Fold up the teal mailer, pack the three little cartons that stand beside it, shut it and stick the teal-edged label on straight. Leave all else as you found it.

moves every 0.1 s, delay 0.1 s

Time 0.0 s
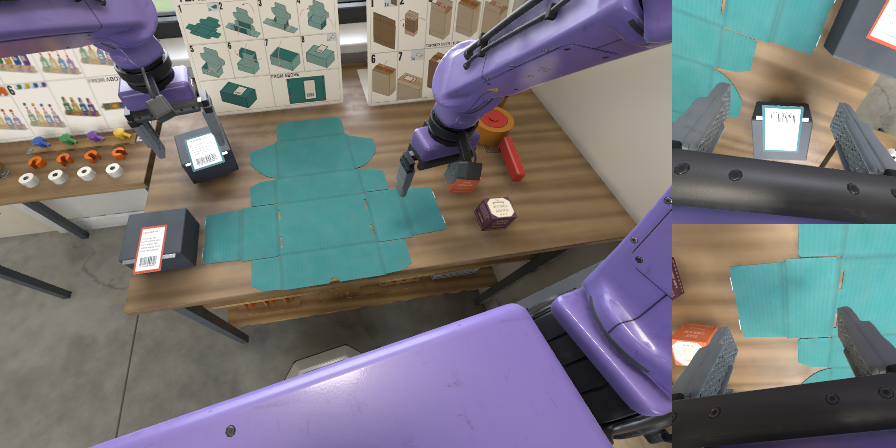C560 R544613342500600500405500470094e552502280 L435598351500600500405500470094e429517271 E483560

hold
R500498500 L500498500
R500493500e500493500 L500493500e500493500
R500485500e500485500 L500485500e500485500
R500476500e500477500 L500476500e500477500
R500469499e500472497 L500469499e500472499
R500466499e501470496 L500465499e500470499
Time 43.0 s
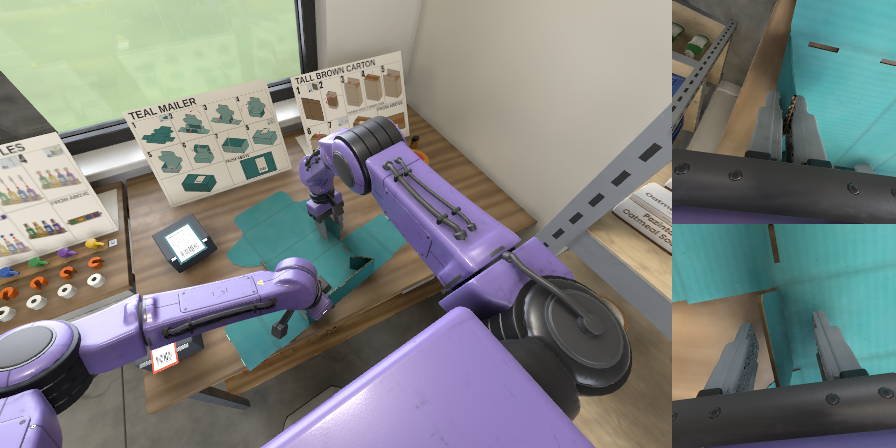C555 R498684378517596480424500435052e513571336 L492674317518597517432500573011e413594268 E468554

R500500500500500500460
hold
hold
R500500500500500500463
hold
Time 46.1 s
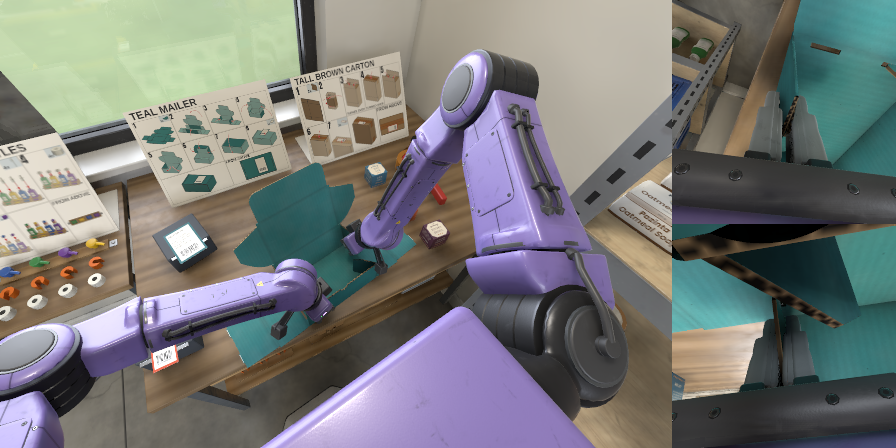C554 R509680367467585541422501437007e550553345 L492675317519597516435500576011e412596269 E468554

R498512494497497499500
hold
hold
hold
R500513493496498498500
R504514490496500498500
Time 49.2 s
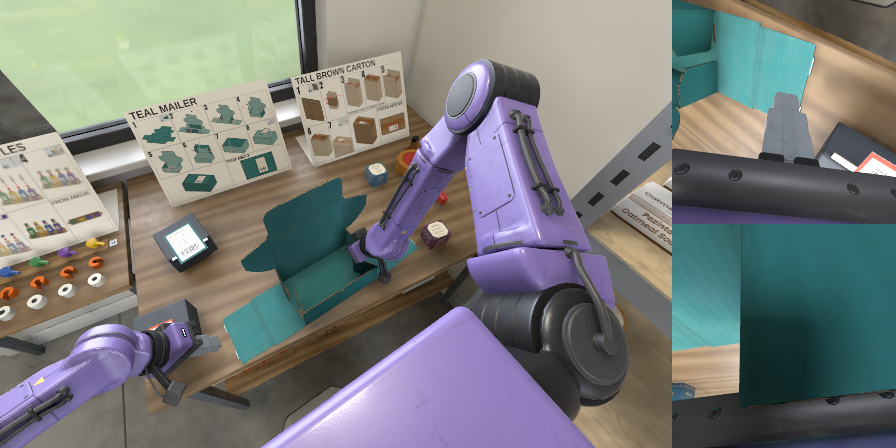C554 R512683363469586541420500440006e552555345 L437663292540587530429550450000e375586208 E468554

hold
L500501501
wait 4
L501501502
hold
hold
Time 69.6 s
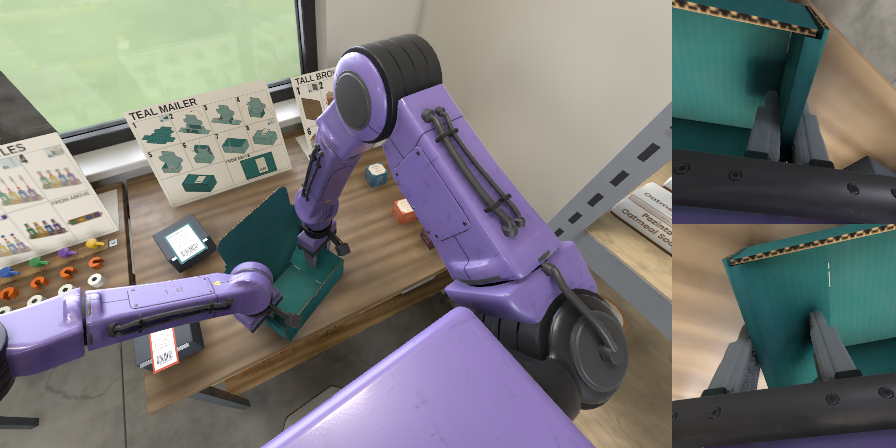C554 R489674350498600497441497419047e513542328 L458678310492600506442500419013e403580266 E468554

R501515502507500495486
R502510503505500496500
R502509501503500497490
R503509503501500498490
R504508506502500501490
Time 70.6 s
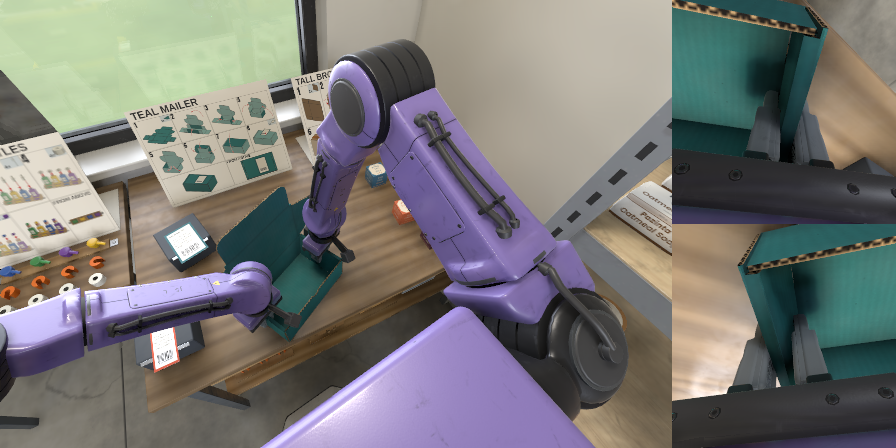C554 R488677356482597517442503418016e516544332 L457678311493600505443500418013e403580267 E468554

R491506509515500515492
R495505505508501506493
R496505504505502502493
R497505504503502502493
R497505504502502502510
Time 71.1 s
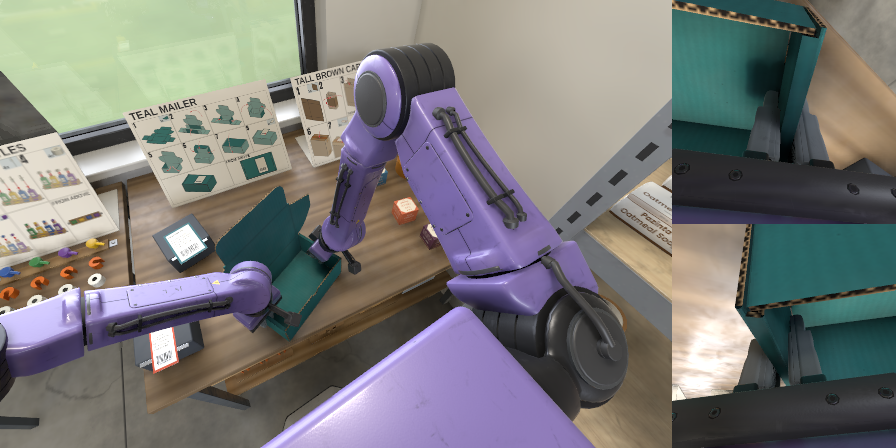C554 R486677358466589529443505418014e519546334 L457678310493600505443500418013e403580266 E468554

R497505504504502501500
R497505504505502500500
R499501501505502499500
hold
R500499500502501499491
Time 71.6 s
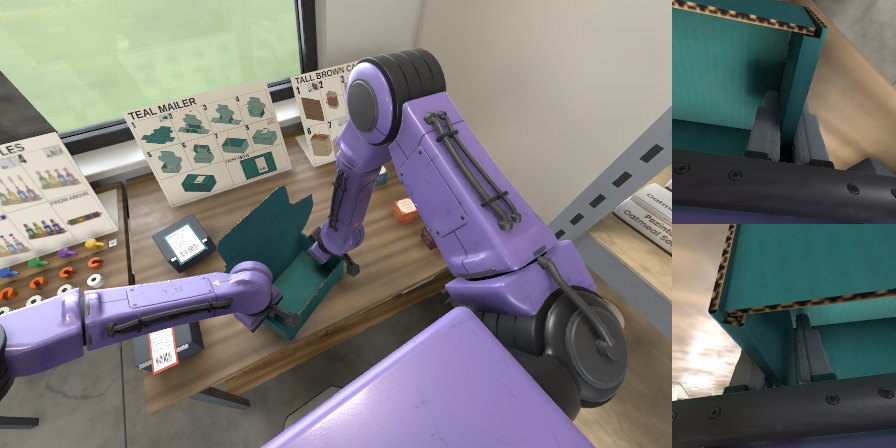C555 R485678358466588533442507419024e516547332 L458678310493600505442500419013e403580265 E468554

hold
R500503501
R500506500
R500509499
R500512499
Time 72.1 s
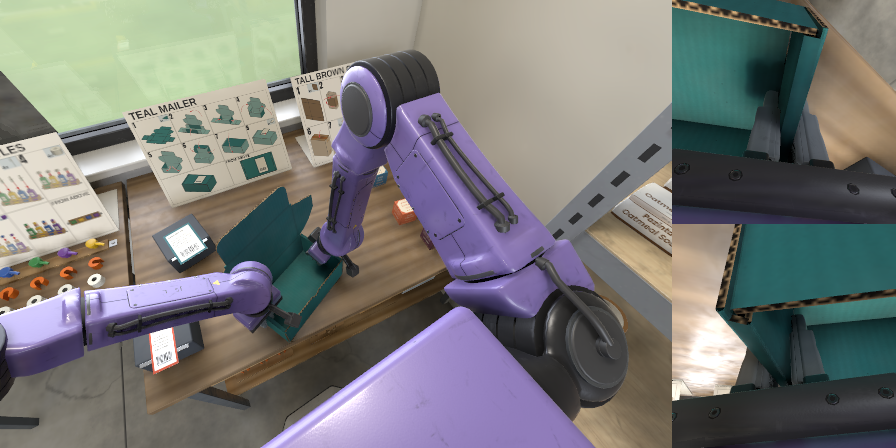C554 R485678358466588533442508419017e516547332 L458678310493600505442500418013e403580265 E468554

R500515499
R500516499
R500516499500500500500
R500515499499500501500
R500515499
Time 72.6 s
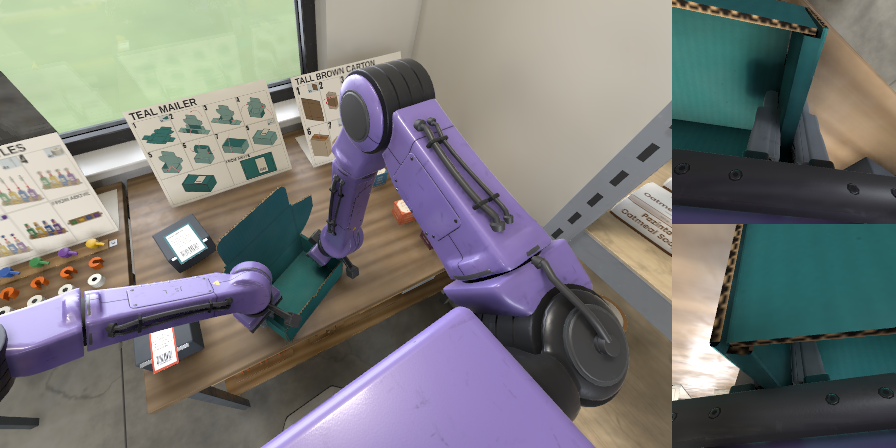C554 R485681359466588533442508419017e516550334 L458678310493600505442500418013e403580266 E468554

R500514499499500501504
R500514500
R499514500
R499514501502500502500
R499512500501500502500
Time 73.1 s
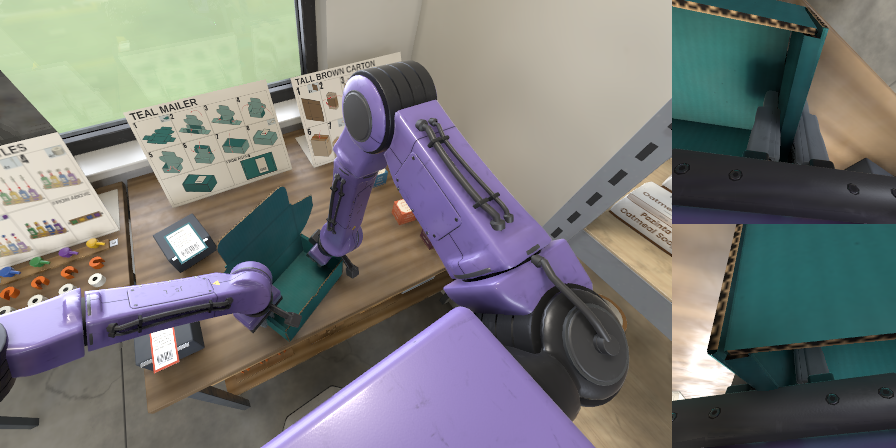C554 R486682359467589531442506419021e516551335 L458678310493600505442500418013e403580266 E468554

R501501498495500499500
R503491496488501496500
R504488496489501496500
R502487498
R502492498497500499500
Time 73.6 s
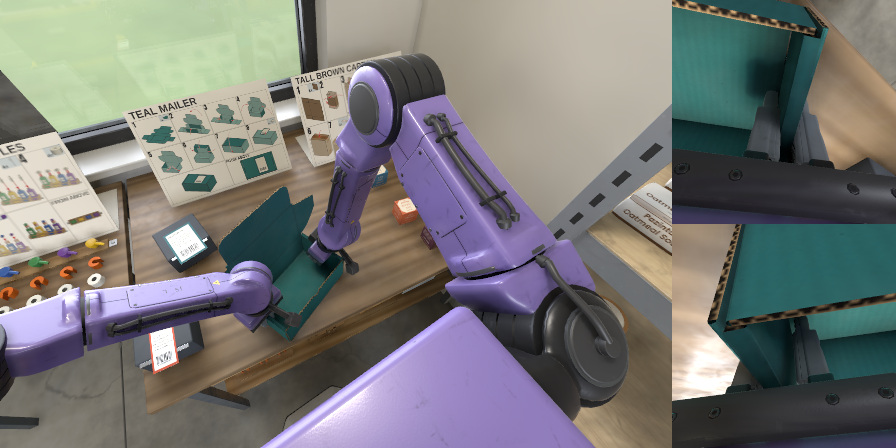C555 R487681357471593522442502419021e519548333 L458678310493600505442500418013e403580265 E468554

hold
hold
hold
R500501500500500500507
hold
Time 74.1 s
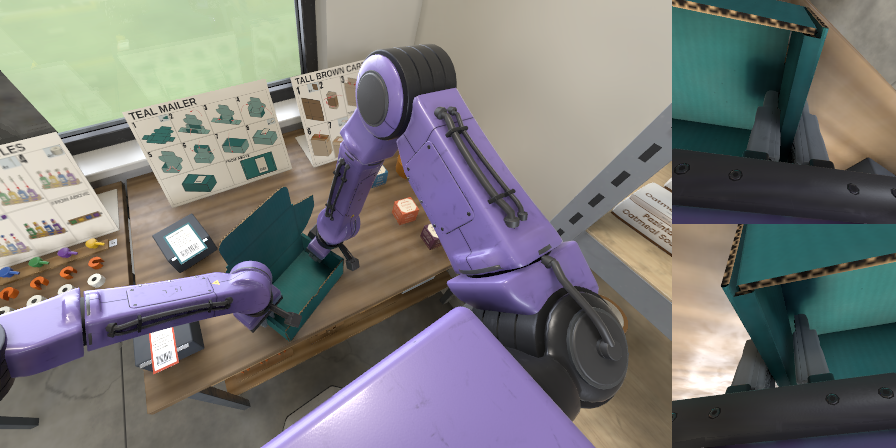C555 R487679357472594520442500419021e520546334 L458678310493600505442500419013e403580265 E468554

hold
hold
R501495499499501500500
R507473495491506497500
R515446489483511494500 L498500499500501500500
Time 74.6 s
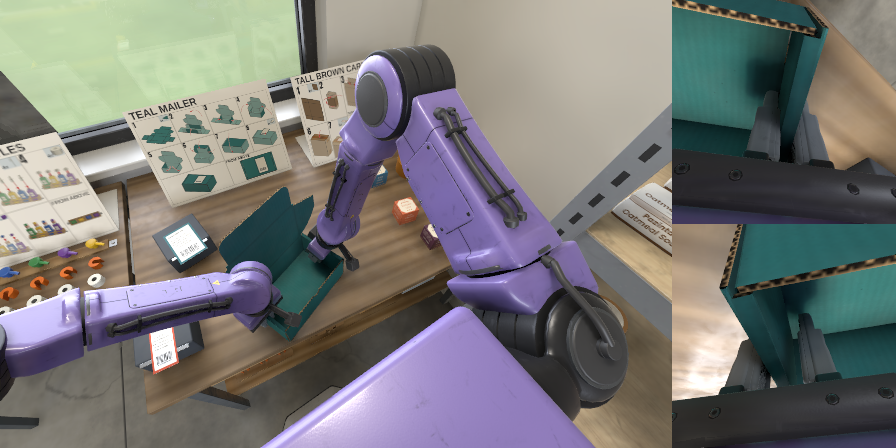C555 R487679356472594520441500419028e520546334 L458678310493600505442500419013e403580265 E468554

R530430486476516492500 L485500498500507500500
R543428485474517491500 L471500495500513500500e479499483
R546443487476515492500 L458500494500518500500e471499475
R540459490481511494500 L454499494500520500500e470499472
R527477494488507496500 L459499495500517500500e475498475
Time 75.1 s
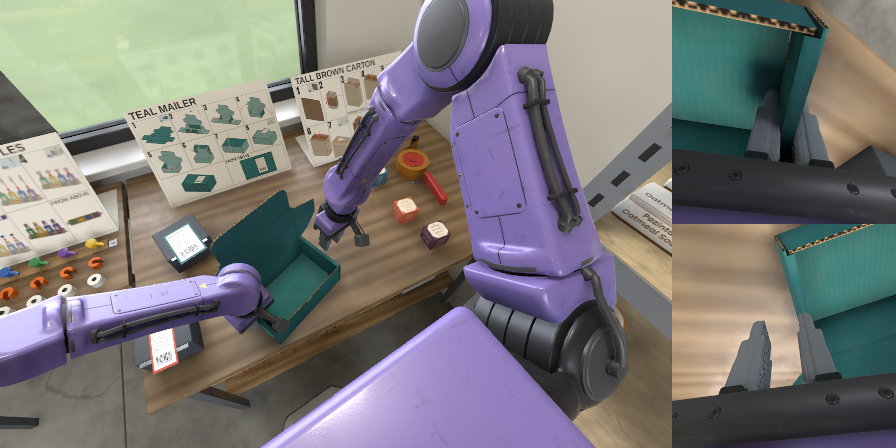C554 R498656353483599499427487433028e535527328 L451678309494600506434500425013e398580262 E468554

L469499497500513500515e482498481
L481500498500508500500
hold
hold
L499497500
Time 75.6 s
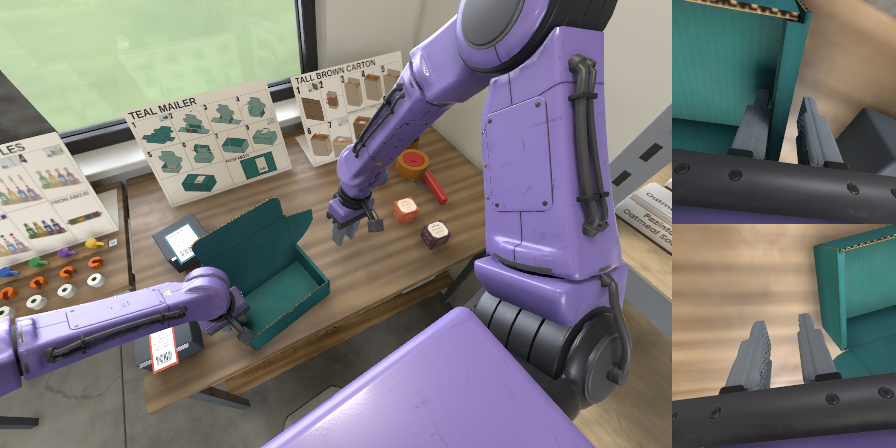C555 R505650351486598489423482439028e541524326 L440678308495600507421500438028e391579254 E468554

L500482500
L500465500e494478495
Re496499499 L500450500e492470492
L500446499e493468491
L500459499e496476494
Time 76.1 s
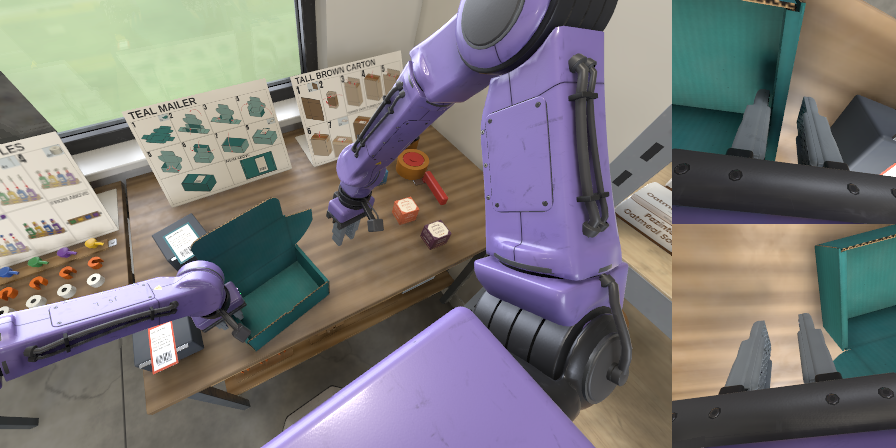C555 R505650351486598489423482439028e541523326 L439667308495600507421501438028e389571252 E468554

L500476499e498485496
Le500496499
hold
hold
hold
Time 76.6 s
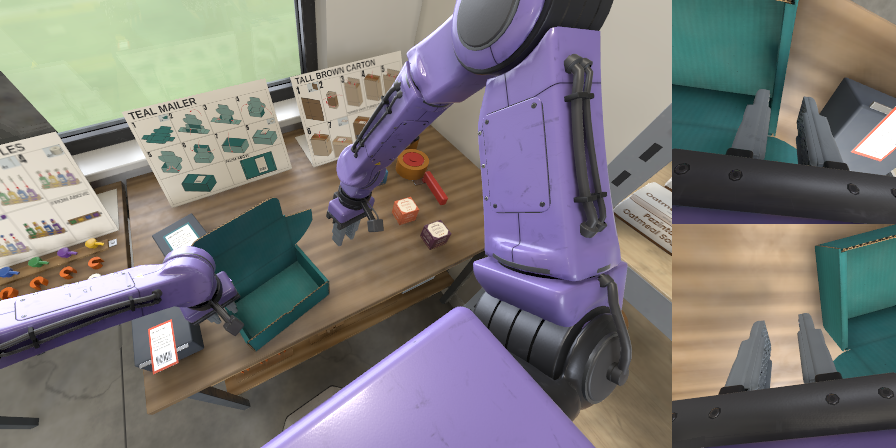C555 R505650351486598489423482439028e540523326 L439659307495600507421500438028e388568251 E468554

hold
hold
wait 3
B500500505
B500500518
R499500500 L499500499 B500500535
